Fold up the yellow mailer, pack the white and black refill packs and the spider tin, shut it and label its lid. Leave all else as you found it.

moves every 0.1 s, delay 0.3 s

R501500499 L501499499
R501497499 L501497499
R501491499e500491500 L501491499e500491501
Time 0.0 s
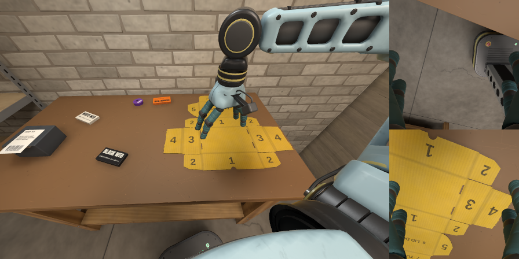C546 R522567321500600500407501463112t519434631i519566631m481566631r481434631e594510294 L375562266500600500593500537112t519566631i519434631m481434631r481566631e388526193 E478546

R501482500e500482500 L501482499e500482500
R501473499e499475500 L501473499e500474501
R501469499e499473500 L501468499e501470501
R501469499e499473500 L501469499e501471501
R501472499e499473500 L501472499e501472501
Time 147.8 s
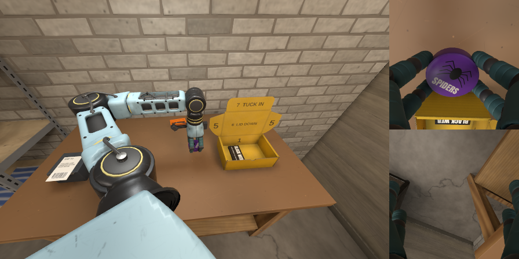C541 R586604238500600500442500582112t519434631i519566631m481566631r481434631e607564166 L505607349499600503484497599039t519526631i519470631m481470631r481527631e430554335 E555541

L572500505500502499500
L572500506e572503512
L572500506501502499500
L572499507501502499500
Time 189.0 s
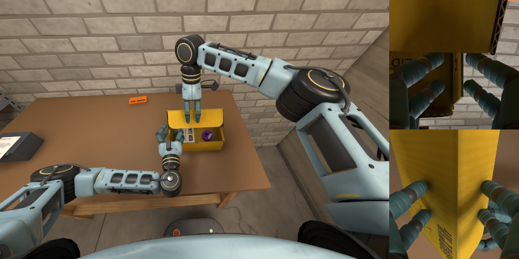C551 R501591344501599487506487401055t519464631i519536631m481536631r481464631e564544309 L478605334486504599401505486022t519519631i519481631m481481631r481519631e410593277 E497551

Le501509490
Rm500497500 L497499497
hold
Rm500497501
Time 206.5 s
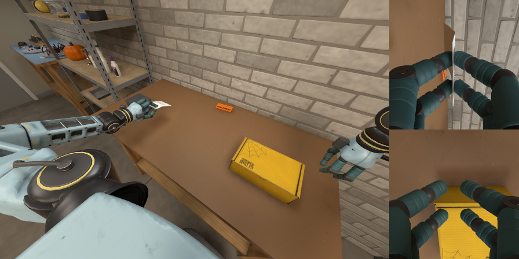C546 R616601303500600500441500419013t519485631i519514631m481515631r481485631e617547226 L451599387555522580513402518000t519505630i519494630m481494630r481505630e391551282 E537546

L556500484
L563502486499500501500
L565503488
L566502490
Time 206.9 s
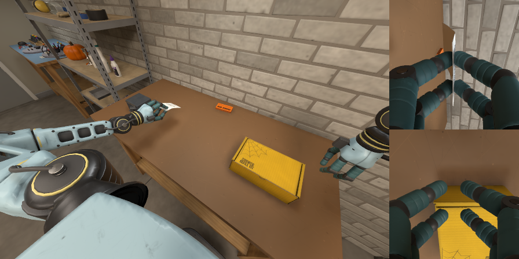C546 R616600303500600500441500419013t519485631i519514631m481515631r481485631e617547226 L466598382557522579513402517000t519505630i519494630m481494630r481505630e391556282 E537546

L566501491
L567501491
L567500491
L566500489
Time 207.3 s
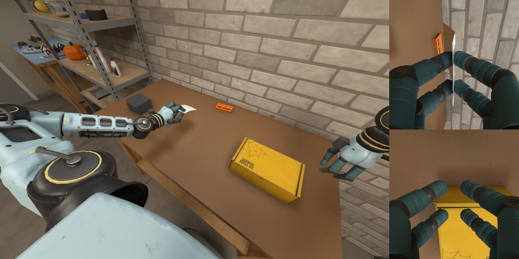C546 R616600303500600500441500419013t519485631i519514631m481515631r481485631e616547226 L488599379557523579513403518000t519505630i519494630m481494630r481505630e396550299 E537546

L564500485499500501500
L559500476e546516538
L554499467e546516532
L549498458500501500500t499488494m500520488r500479488e547515527
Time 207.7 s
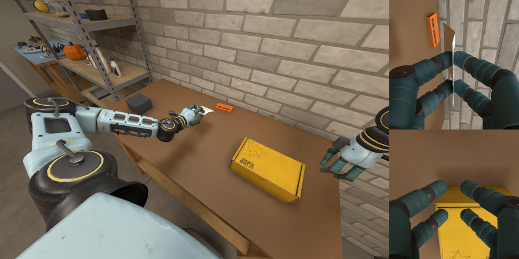C546 R616600303500600500441500419013t519485631i519514631m481515631r481485631e616547226 L511600376557523579513403519000t519505630i519494630m481494630r481505630e408558316 E537546

L545499451
L543499447
L542500446
L542500446
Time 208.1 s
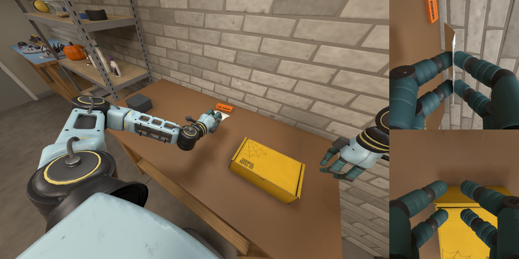C546 R616600302500600500441500419013t519485631i519514631m481515631r481485631e616547226 L530600365557524579514403520000t519505630i519494630m481494630r481505630e423564328 E537546

L542500446
L542500445e568520501
L542500445e570518495
L542500446
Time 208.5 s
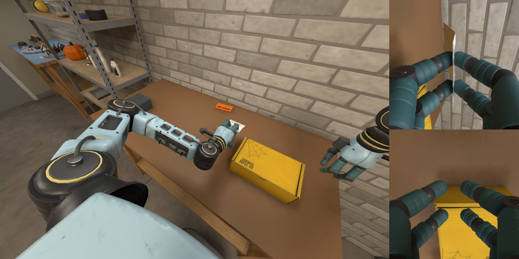C546 R616600302500600500441500419013t519485631i519514631m481515631r481485631e616547226 L545600347557524579514403520000t518505630i519494630m481494630r481505630e442571334 E537546

L543500447499500501500
L544500447
L544500448
L544500448499501500500
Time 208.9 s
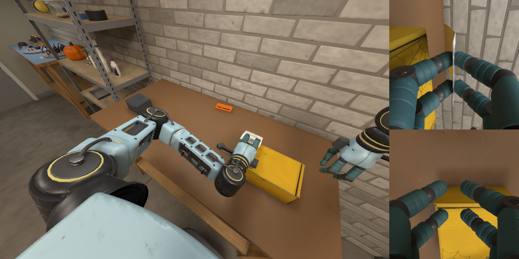C546 R615601302500600500441500419013t519485631i519514631m481515631r481485631e616547226 L559601329557524579514403520000t518505630i519494630m481494630r481505630e466578333 E537546

L541499451
L528499465
L514499481
hold
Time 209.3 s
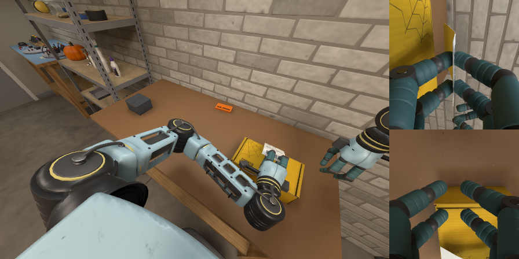C546 R615601302500600500441500419013t519485631i519514631m481515631r481485631e616547226 L575601311556526579515403521000t518505630i519494630m481494630r481505630e488584324 E537546

hold
L498500501500501500500
hold
R493500504 L499502499
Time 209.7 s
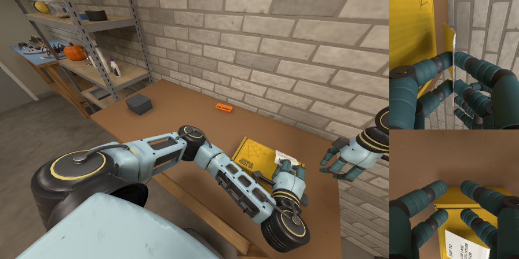C546 R615601303500600500441500419013t519485631i519514631m481515631r481485631e616547226 L581601304556526578515403521000t518505630i519494630m481494630r481505630e497585317 E537546

R482500512 L498508499
R471501520 L497512499499500501500
R465501524 L496514499
R463502525 L496514499498500501500
